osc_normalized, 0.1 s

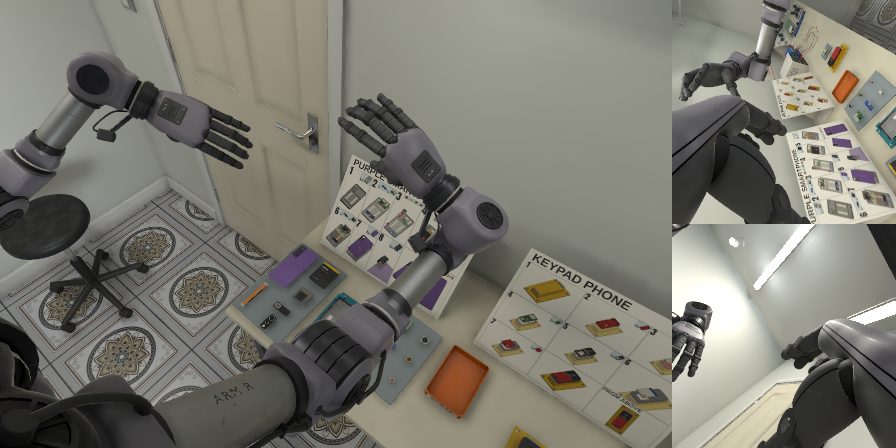R 582 -67 597, 23 95 -20, -34 27 90, 96, tips 15 -12 123, 26 106 124, 5 106 125, -16 106 122, -40 102 103. L 469 190 519, 57 -1 -82, -10 99 -8, 96, tips 15 12 123, 26 -105 124, 5 -106 125, -16 -106 122, -40 -102 103. Base. Camera 142 -369 1021, 50 41 -76, 64 -77 1

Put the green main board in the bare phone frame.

[0.002, -0.006, -0.083, -0.190, 0.055, 0.009, -1.00, 0.000, 0.000, 0.000, 0.000, 0.000, 0.000, 0.000, 0.000, 0.000, 0.000, 0.000, 0.000, 0.000, 0.000, 0.000, 0.000, 0.000, 0.000, 0.000, 0.000, 0.000, -1.00, 0.000, 0.000, 0.000, 0.000, 0.000, 0.000, 0.000, 0.000, 0.000, 0.000, 0.000, 0.000, 0.000, 0.000, 0.000, 0.000, 0.000, 0.000]
